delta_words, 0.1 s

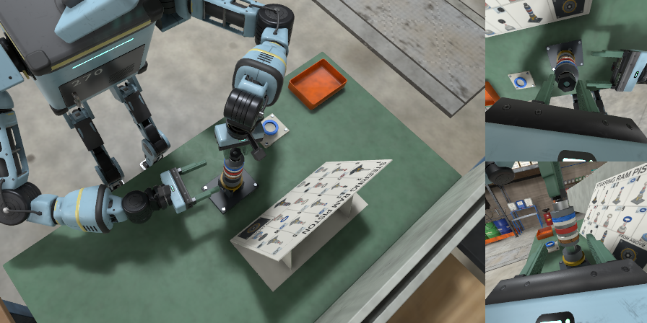R -11 1030 452, 89 0 46, 46 1 -89, 76. L 59 938 484, -1 100 -1, -96 -1 -29, 41. Camera 1989, 7 90 44, 100 -8 0

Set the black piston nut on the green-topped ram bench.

R right 0 L left 1 close 40
